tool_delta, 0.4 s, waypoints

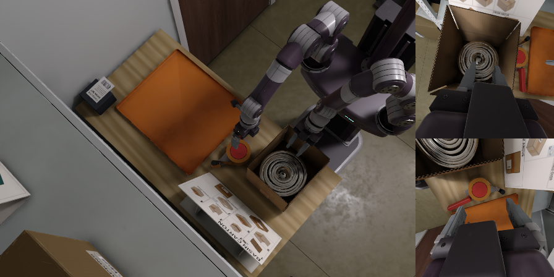R 36 1556 496, -12 98 -17, -70 -20 -69, 94. L 231 1559 445, -43 79 -44, -71 0 70, 40. Base. Camera 2649, -6 95 30, 100 7 0

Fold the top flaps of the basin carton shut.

R501501500500500500500 L500499501500500500500 B494592498
